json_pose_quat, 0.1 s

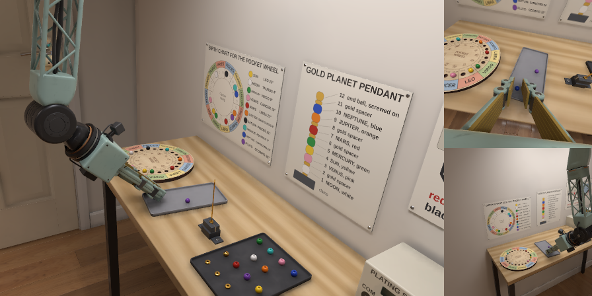R 699 243 35, 71 3 -71, 5 -100 0, 23. Base. Camera 346 -568 564, 52 75 -41, 84 -54 8
{"arm": {"position": [0.699, 0.243, 0.035], "rotation": [0.009, -0.923, -0.021, -0.384], "gripper": 0.023}, "base": [0.000, 0.000, 0.000]}

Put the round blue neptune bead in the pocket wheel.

{"arm": {"position": [0.699, 0.244, 0.034], "rotation": [0.007, -0.924, -0.020, -0.382], "gripper": 0.010}}
